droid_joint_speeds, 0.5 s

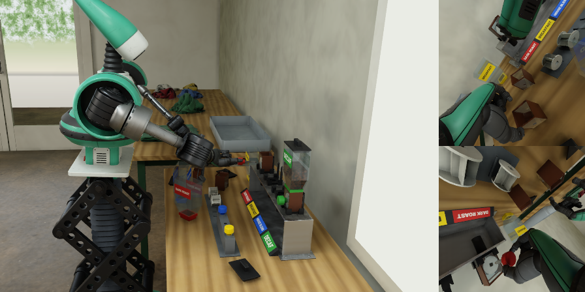R joints 66 1 -106 83 -17 -55 -15, 495 197 914, 100 1 -1, -1 87 -50, 15, tips 15 25 125, 15 66 126, 7 44 65, -10 42 58, -22 41 53. L joints 63 99 -103 127 17 -30 55, 341 383 843, 5 19 -98, -97 24 0, 41, tips 15 -8 124, 15 -85 125, 6 -43 75, -10 -40 66, -21 -39 60. Torso joints 316. Base. Camera 196 -1385 1484, 13 95 -30, 99 -13 2

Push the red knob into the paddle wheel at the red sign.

[-0.01, 0.03, -0.01, 0.00, -0.05, 0.02, 0.03, 0.99, 0.000, 0.000, 0.000, 0.000, 0.000, 0.000, 0.000, 0.000, 0.000, 0.000, 0.000, 0.000, 0.000, 0.000, 0.000, 0.00, 0.00, 0.00, 0.00, 0.01, 0.00, 0.00, 0.58, 0.000, 0.000, 0.000, 0.000, 0.000, 0.000, 0.000, 0.000, 0.000, 0.000, 0.000, 0.000, 0.000, 0.000, 0.000, 0.000, 0.000, 0.000, 0.000]
